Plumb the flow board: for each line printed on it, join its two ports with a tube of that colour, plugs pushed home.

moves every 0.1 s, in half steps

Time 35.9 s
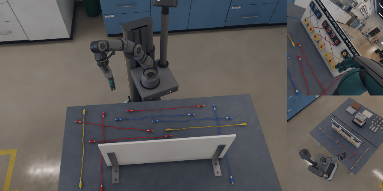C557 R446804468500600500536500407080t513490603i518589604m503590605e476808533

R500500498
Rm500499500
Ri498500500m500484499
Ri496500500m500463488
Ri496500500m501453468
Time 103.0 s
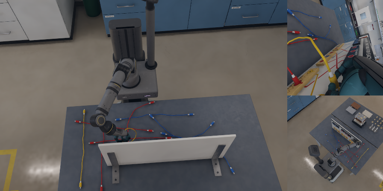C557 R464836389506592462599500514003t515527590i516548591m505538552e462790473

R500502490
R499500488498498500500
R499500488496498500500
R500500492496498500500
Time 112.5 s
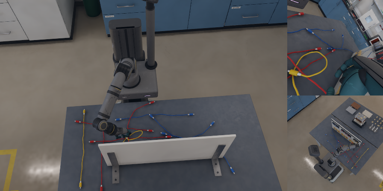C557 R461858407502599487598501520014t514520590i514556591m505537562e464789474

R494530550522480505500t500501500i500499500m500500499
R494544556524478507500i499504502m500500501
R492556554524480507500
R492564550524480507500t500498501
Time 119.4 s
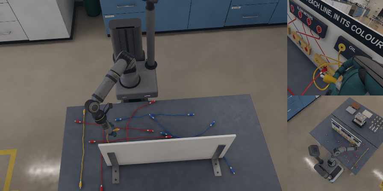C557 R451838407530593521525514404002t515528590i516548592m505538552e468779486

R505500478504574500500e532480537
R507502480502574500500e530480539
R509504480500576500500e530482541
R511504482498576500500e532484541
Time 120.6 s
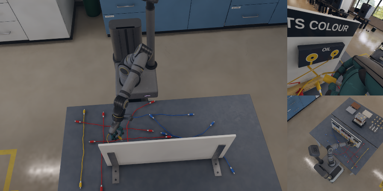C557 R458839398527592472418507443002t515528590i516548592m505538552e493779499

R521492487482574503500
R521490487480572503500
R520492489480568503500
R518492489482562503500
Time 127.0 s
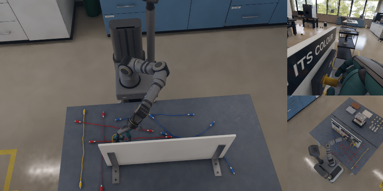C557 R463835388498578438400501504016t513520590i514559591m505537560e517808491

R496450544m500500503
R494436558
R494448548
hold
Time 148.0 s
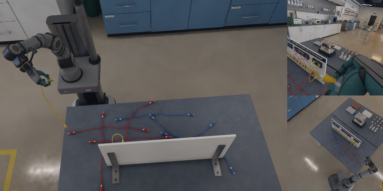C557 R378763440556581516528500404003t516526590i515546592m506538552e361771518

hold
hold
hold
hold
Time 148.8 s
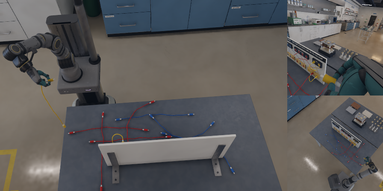C557 R378763440556581516528500404003t516526590i515546592m506538552e361771518

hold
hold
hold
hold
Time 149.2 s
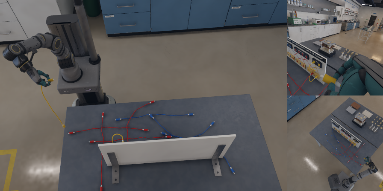C557 R378763440556581516528500404003t516526590i515546592m506538552e361771518

Rt500515493i504484489
hold
hold
hold
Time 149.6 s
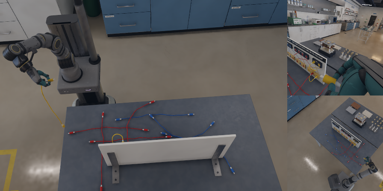C557 R378763440556581516528500404003t515526590i515546592m506538552e361771518

hold
hold
B500503500
B500509500
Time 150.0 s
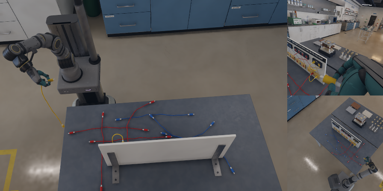C557 R378763440556581516528500404003t515526590i515546592m506538552e361771518

B500516500
B500523500
B499530500
B499536499
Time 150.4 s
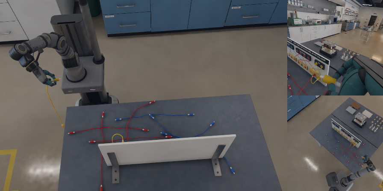C557 R387763440556581516528500404003t515526590i515546592m506538552e370771518

B499542499
B500547500
B500553500
B499558499
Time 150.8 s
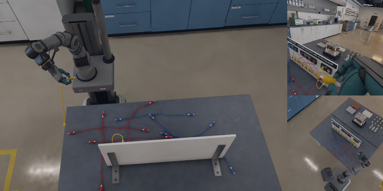C557 R406763442556581516528500404003t515526590i515546592m506538552e390771520

B499562499
B499565500
B499568500
B499571499
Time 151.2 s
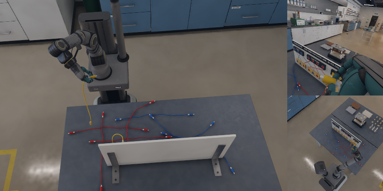C557 R434763444556581516527500404003t515526590i515546592m506538552e417771522

B499573499
B499574499
B499574499
B499574499
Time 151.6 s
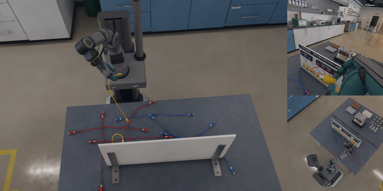C557 R465763447556581516527500404003t515526590i515546592m506538552e448771525

B499574500
Rt500515493i504484488 B499572500
B499570499
B499567499
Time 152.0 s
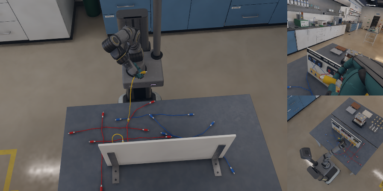C557 R496763449556581515527500404003t514526590i516546592m506538552e479771527

B499564499
B499559500
B499555500
B499550500
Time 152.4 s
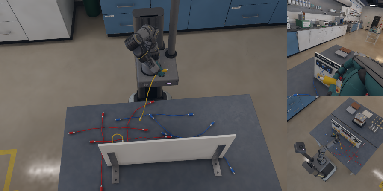C557 R521763451556581515527500404003t513526591i516546592m506538552e505771529

B500545499
B500538499
B500532500
B499526500
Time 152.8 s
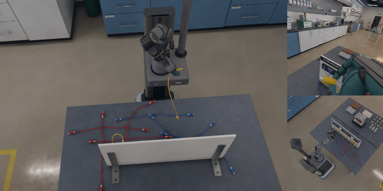C557 R538763452556581515527500404003t513526591i516546592m506538552e521771530

B500519500
B500512500
hold
hold
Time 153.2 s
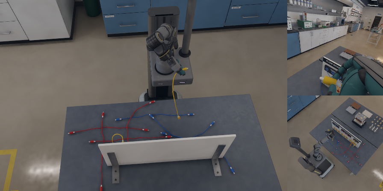C557 R544763453556582515527500404003t513526591i516546592m506538552e527771531

hold
hold
hold
hold
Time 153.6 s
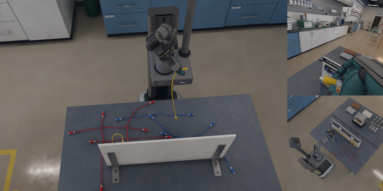C557 R543763453556581515527500404003t513526591i516546592m506538552e527771531

R521502487500510500500
R547508472502520500500
R578514457502534500500
R598522446502542502500
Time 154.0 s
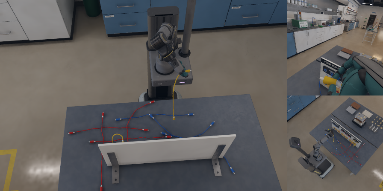C557 R549764449557581511518501402003t513526591i516546592m506538552e528771533

R610532439502550502500
R614542439502554502500t503515492i503485490
R606554443502556502500
R590560452502556502500
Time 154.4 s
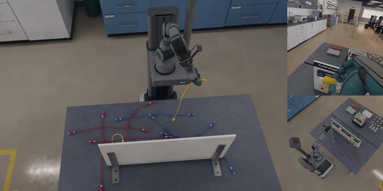C557 R566770439557582497491503401003t513526590i516546592m506538552e532770535

R561558463500548502500
R527556475500540502500
R489560480500536502500
R459570480500538502500
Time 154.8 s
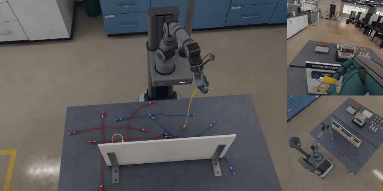C557 R573779434554583484467504406003t513526590i516546592m506538552e534770537

R433582477500542502500
R415592476500542502500
R405598474500542502500
R399602474500542502500
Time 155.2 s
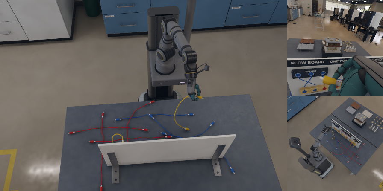C557 R561793430548583472446503416003t513526590i516546592m506538552e530769541

R399602472500540502500
R399602472500538502500
R397600472500536502500
R397600472500536502500
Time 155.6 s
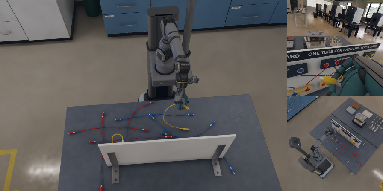C557 R545809425541583463430503429003t513526590i516546592m506538552e530769540

R397600472500536502500
R397600470498536502500
R399600468498536502500t504516492
R398600466498534502500
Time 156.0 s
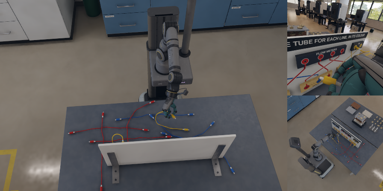C557 R529825421532584455417502444003t513526591i516546592m506538552e532770535

R398600466498534502500
R398598464498534502500
R400598462498536500500
R402598458498536500500
